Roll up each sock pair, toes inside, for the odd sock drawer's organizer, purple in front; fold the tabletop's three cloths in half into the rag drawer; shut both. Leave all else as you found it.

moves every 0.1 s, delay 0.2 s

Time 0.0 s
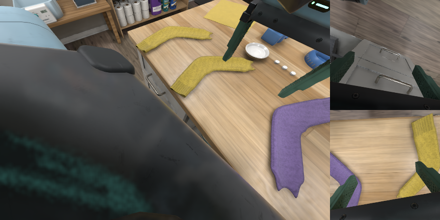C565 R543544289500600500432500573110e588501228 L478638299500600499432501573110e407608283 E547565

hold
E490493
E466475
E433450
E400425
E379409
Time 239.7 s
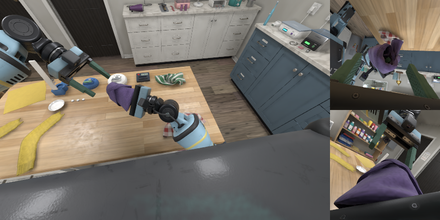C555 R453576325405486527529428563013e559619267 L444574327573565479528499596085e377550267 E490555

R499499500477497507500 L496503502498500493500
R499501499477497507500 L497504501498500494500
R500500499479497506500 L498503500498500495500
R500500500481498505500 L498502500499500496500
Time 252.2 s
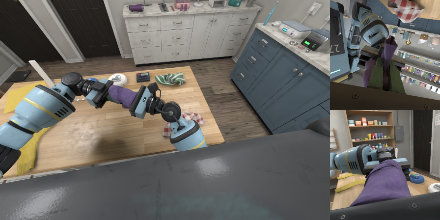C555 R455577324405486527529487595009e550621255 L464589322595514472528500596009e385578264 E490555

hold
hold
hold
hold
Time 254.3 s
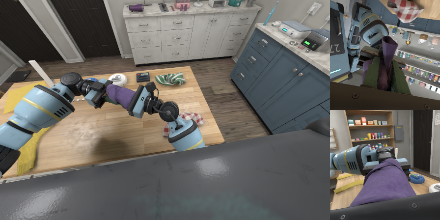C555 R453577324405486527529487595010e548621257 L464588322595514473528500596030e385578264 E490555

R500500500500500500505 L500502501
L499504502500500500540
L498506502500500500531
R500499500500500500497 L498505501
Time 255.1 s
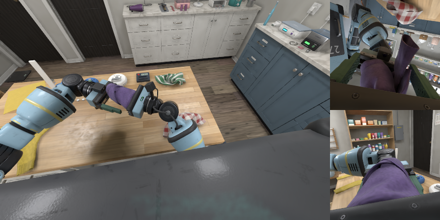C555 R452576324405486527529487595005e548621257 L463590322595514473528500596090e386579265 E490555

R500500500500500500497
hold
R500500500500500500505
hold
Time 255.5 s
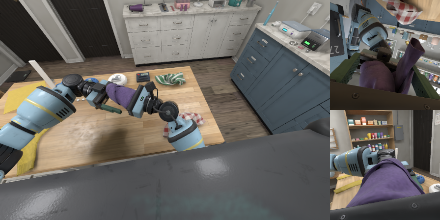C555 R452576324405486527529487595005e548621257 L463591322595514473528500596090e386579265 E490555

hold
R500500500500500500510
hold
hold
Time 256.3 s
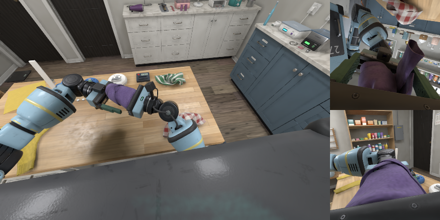C555 R452576324405486527529487595020e548621257 L463591322595514473528500596090e386579265 E490555

hold
R500500500500500500505
hold
R500500500500500500505
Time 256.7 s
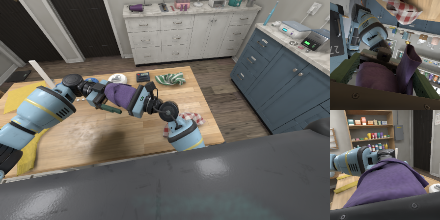C555 R452576324405486527529487595029e548621257 L463591322595514473528500596090e386579265 E490555

hold
R500500500500500500504
hold
hold
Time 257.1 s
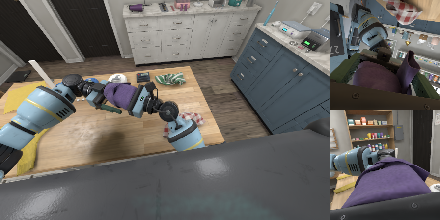C555 R452576324405486527529487595037e548621257 L463591322595514473528500596090e386579265 E490555

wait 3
R500500500500500500494
hold
hold
R500500500500500500495
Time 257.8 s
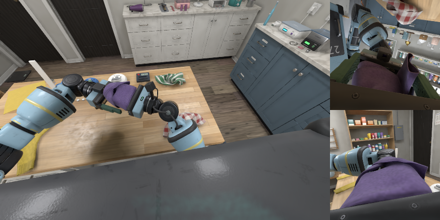C555 R452576324405486527529487595032e548621257 L463591322595514473528500596090e386579265 E490555

hold
hold
R500500500500500500494
hold
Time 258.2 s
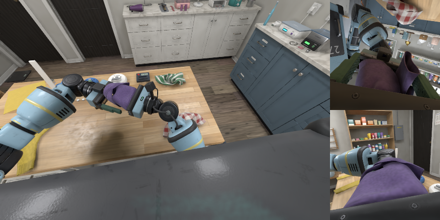C555 R452576324405486527529487595027e548621257 L463591322595514473528500596090e386579265 E490555

R500500500500500500497
hold
hold
hold
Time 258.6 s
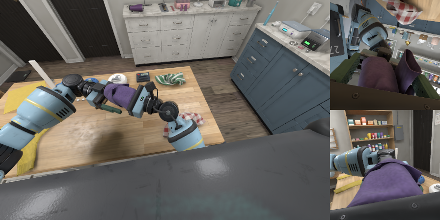C555 R452576324405486527529487595018e548621257 L463591322595514473528500596090e386579265 E490555

R500500500500500500494
hold
hold
hold
hold
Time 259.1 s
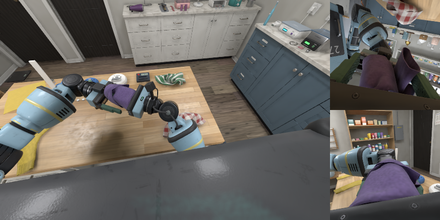C555 R452576324405486527529487595012e548621257 L463591322595514473528500596090e386579265 E490555

hold
hold
hold
hold
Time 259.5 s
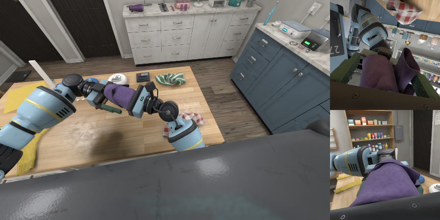C555 R452576324405486527529487595012e548621257 L463591322595514473528500596090e386579265 E490555

hold
R500500500500500500508 L500497500500500500496
L501495500500500500486
L501495499
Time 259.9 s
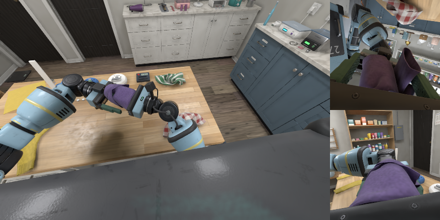C555 R452576324405487527529487595020e548621257 L463590322595514473528500596086e385579265 E490555

L500496499
hold
L500499500
L500500500500500500490
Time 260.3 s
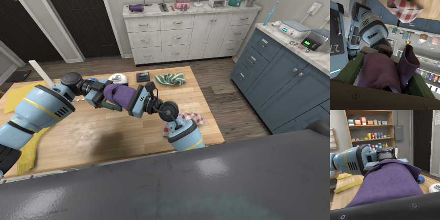C555 R452576324405486527529487595020e548621257 L463588322595514473528500596076e385578265 E490555

L500500500500500500490
L500500500500500500495
hold
hold
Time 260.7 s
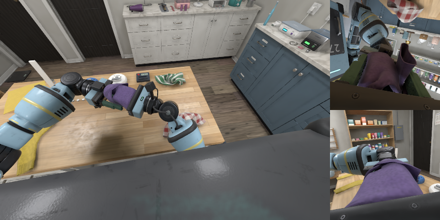C555 R452576324405486527529487595020e548621257 L463588322595514473528500596061e385578264 E490555

hold
L500500500500500500490
L500500500500500500490
L500500500500500500496
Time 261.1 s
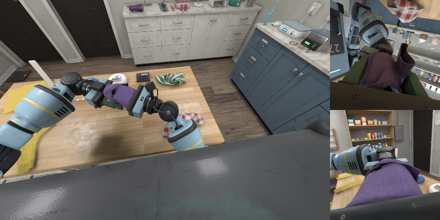C555 R452576325405486528529487595019e548621257 L463588322595514473528500596051e385578264 E490555

hold
hold
hold
L500500500500500500490
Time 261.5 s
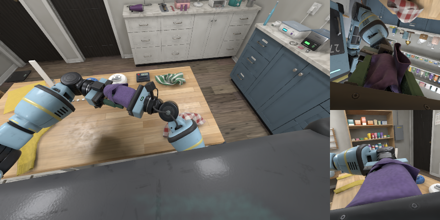C555 R452576325405486527529487595019e548621257 L463588322595514473528500596047e385578264 E490555

hold
L500500500500500500497
hold
L500500500500500500490
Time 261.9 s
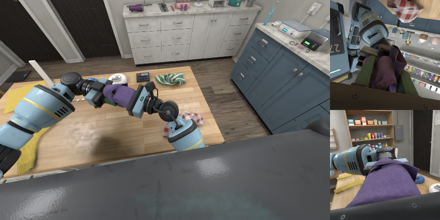C555 R452576324405486527529487595019e548621257 L463588322595514473528500596035e385578264 E490555

hold
L500500500500500500497
hold
L500500500500500500490
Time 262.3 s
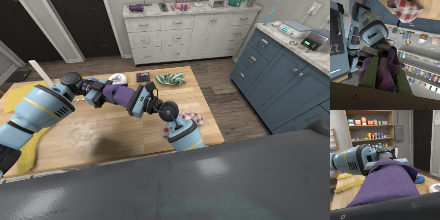C555 R452576324405486527529487595019e548621257 L463589322595514473528500596023e385578264 E490555

hold
L500500500500500500497
hold
L500499500500500500494
L500499499500500500494
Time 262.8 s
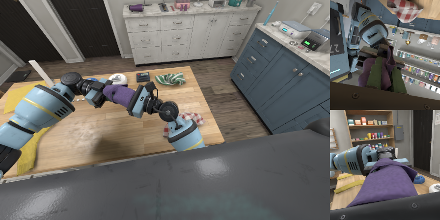C555 R452576324405486527529487595019e548621257 L463589322595514473527500596013e385578265 E490555

hold
L500500500
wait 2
R500500501500500500491 L500499500
L500498500
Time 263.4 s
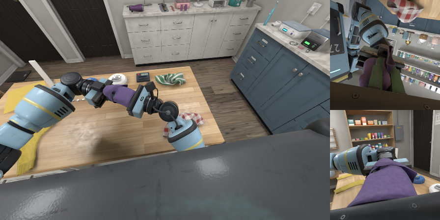C555 R452576324405486527529487595018e548621257 L463588322595514473528500596009e385578265 E490555

R500501500
hold
R502502499 L500499500
R504502498
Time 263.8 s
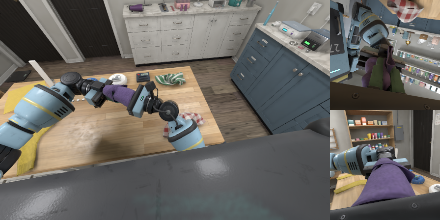C555 R452576325405486527529487595008e548621257 L463588322595514473528500596009e385578265 E490555

R506502498 L500499500
R507502498
R507502498
R508503498
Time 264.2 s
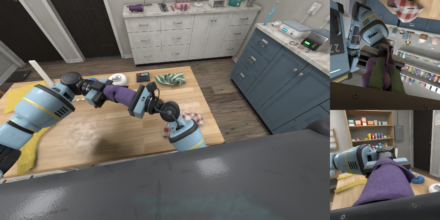C555 R454576324405486527529487595008e549621256 L464588322595514473528500596009e385578265 E490555

R508503498
R508503498
hold
hold
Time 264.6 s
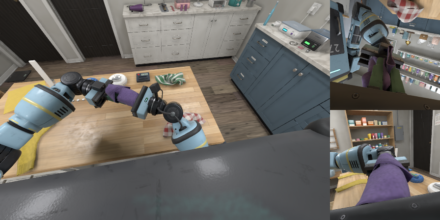C555 R457577323405486527529487595008e552622255 L464588322595514473528500596009e385578265 E490555

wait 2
L498500501
L498502501
L498503501
L498503500
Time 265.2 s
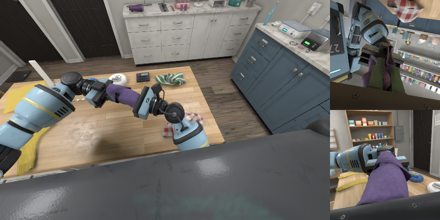C555 R457577323405486527529487595008e552622255 L464588322595514473528500596009e385578265 E490555

L498502500
hold
hold
hold
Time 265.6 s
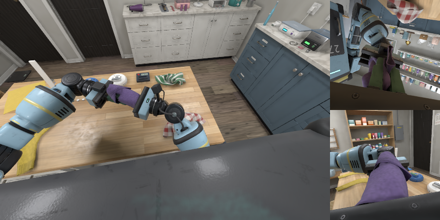C555 R457577323405486527529487595008e552622255 L463589322595514473528499596009e385579264 E490555

R504500500
R506501499
R507501498
R508501498
R508501498
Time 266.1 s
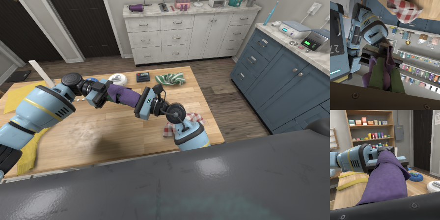C555 R459578323405486527529487595008e553622254 L464589322595514473528499596009e385579264 E490555

R508501498
R508501498
R507501498
R505500499
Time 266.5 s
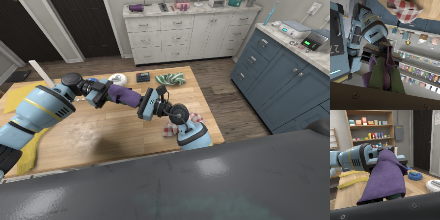C555 R461578322405486527529487595008e555622254 L464589322595514473528499596008e385579264 E490555

hold
hold
hold
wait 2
R503500500
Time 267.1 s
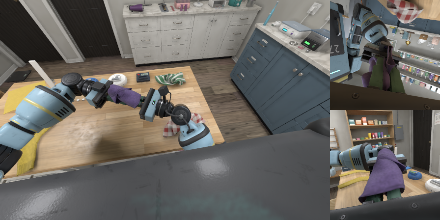C555 R463578322405487527529487595008e557623253 L463589322595514473528499596008e385579264 E490555

R505500499
R507500498
R509501498
R510501497
R511501497
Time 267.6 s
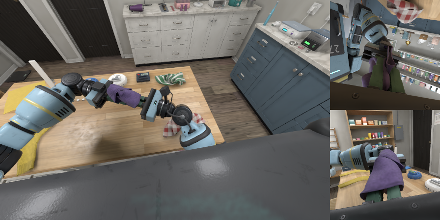C555 R465578321405487527529487595008e559623252 L463589322595514473528499596008e385579264 E490555

R510501497
R510502497e506502493
R510502497e505502493
R509501497e507502495
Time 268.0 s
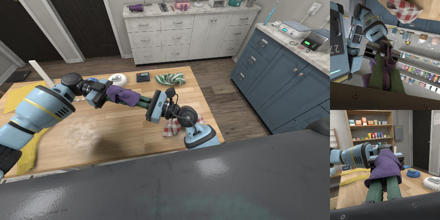C555 R469579320405487527529487595008e562624250 L463589322595514473527499596008e385579264 E490555

R507500498
R504500499
hold
hold
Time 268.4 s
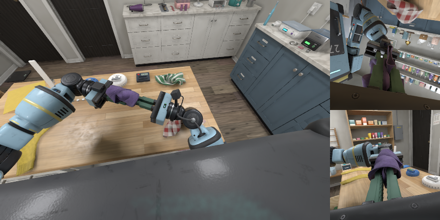C555 R473579319405487527529486595008e565624249 L463589322595514473527500596008e385579264 E490555

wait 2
R502501500
R504501499
R507501498
R509501497500500500505
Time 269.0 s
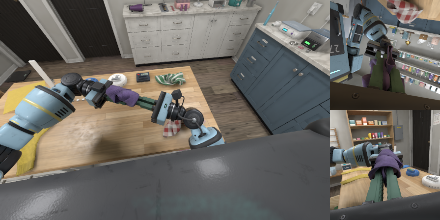C555 R473579318405487527529486595008e565624248 L463589322595514473527500596008e385579264 E490555

R511501497
R512501497
R512502497
R511502497
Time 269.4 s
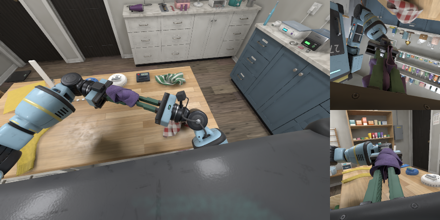C555 R477580317405487527529486595013e570624246 L463589322595514473527500596008e385579264 E490555

R511502497
R510501497
R507501498
R505501499
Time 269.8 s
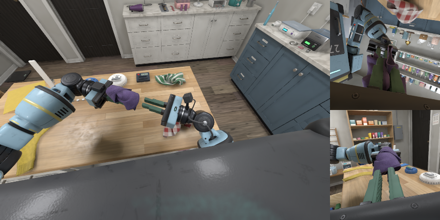C555 R482581316405487527529486595013e574624244 L463589322595514473527500596008e385579264 E490555

hold
hold
R500500500500501501500
hold
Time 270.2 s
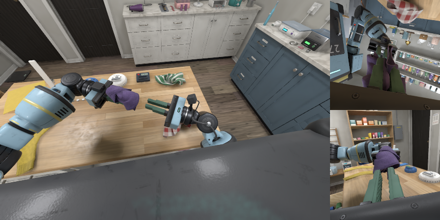C555 R484581315405487527529486595013e575624244 L463589322595514473527500596008e385579264 E490555

R500500499500500500500
hold
hold
R501500501500500499500 L500500500498500501500
